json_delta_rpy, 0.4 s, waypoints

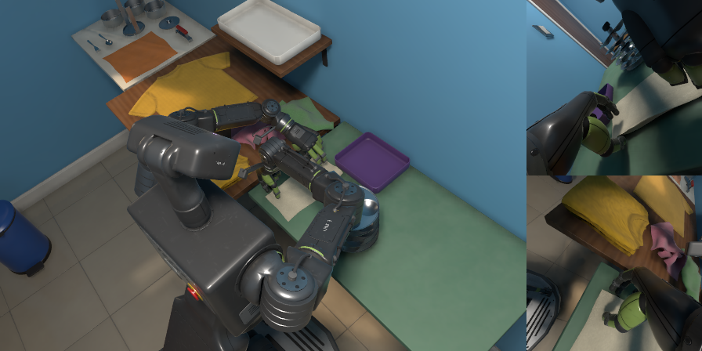R 343 222 24, -7 -31 -95, 18 93 -31, 41, tips 15 19 124, 24 75 125, 6 75 125, -10 41 65, -22 39 59. L 521 204 25, 17 -34 -93, -2 94 -34, 41, tips 15 -19 124, 24 -75 125, 6 -75 125, -10 -40 66, -22 -39 60. Base. Camera -121 -529 1182, 33 55 -77, 72 -67 -18

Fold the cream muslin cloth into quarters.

{"right": {"position": {"x": -4.4, "y": -13.8, "z": 43.4}, "rotation": {"roll": 0.1, "pitch": -0.1, "yaw": 0.0}, "grip": 0.42, "thumb": {"thumb_x": 0.0, "thumb_y": 0.2, "thumb_z": 0.0}, "index": {"index_x": -0.6, "index_y": -0.2, "index_z": -0.5}, "middle": {"middle_x": 0.2, "middle_y": -0.7, "middle_z": 0.3}, "ring": {"ring_x": 0.0, "ring_y": -1.0, "ring_z": 1.1}, "little": {"little_x": 0.2, "little_y": 0.0, "little_z": 0.1}}, "left": {"position": {"x": -15.5, "y": -1.1, "z": 23.6}, "rotation": {"roll": 1.1, "pitch": 1.8, "yaw": 7.0}, "thumb": {"thumb_x": 0.1, "thumb_y": 0.4, "thumb_z": 0.1}, "index": {"index_x": 0.3, "index_y": -0.5, "index_z": -0.1}, "middle": {"middle_x": 0.3, "middle_y": -0.8, "middle_z": 0.4}, "ring": {"ring_x": 0.0, "ring_y": 0.0, "ring_z": 0.1}, "little": {"little_x": 0.2, "little_y": 0.2, "little_z": -0.2}}, "base": {"forward": 0.0, "left": -0.3, "turn_left": 0.0}}
